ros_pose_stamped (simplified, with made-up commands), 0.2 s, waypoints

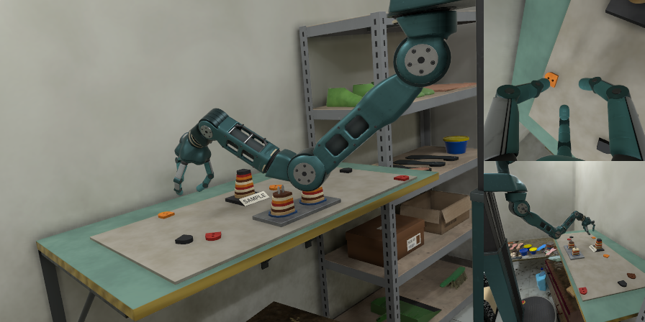R 681 230 102, 43 5 -90, -90 9 -43, 55, tips 0 -36 152, 31 18 152, -31 18 153. Base. Camera -428 905 409, 77 -61 -20, -64 -76 -11
pose: {position: {x: 0.6808, y: 0.2298, z: 0.1019}, orientation: {x: -0.662, y: 0.715, z: -0.133, w: 0.180}}
gripper: {position: 0.0548}
thumb: {thumb_x: 0.0000, thumb_y: -0.0357, thumb_z: 0.1524}
index: {index_x: 0.0310, index_y: 0.0179, index_z: 0.1524}
middle: {middle_x: -0.0309, middle_y: 0.0178, middle_z: 0.1528}
base: {forward: 0.0000, left: 0.0000, turn_left: 0.000}

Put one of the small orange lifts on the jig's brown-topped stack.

pose: {position: {x: 0.7294, y: 0.2571, z: 0.0817}, orientation: {x: -0.680, y: 0.676, z: -0.190, w: 0.212}}
gripper: {position: 0.0545}
thumb: {thumb_x: 0.0000, thumb_y: -0.0358, thumb_z: 0.1523}
index: {index_x: 0.0309, index_y: 0.0182, index_z: 0.1523}
middle: {middle_x: -0.0311, middle_y: 0.0181, middle_z: 0.1528}
base: {forward: 0.0000, left: 0.0000, turn_left: -0.001}
